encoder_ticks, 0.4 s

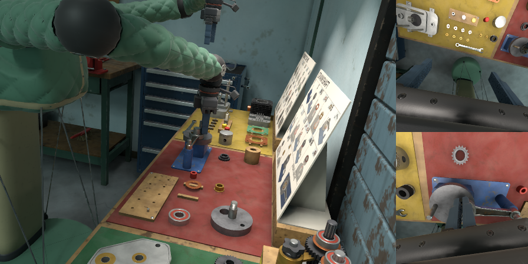R joints 98 38 -107 112 -89 76 -123, 701 -91 97, 0 0 -100, 29 -96 0, 4. L joints 108 55 -87 120 -73 100 -113, 635 226 362, 0 0 -100, 0 -100 0, 110. Torso joints 688. Base. Camera 847 -1135 475, -15 93 -35, 97 20 11
3167,2479,828,3327,1035,2916,645,4,3273,2669,1058,3410,1220,3183,762,110,688,0,0,2048

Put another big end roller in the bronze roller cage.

3167,2478,828,3327,1035,2917,645,16,3273,2669,1058,3410,1220,3183,762,110,688,0,0,2048
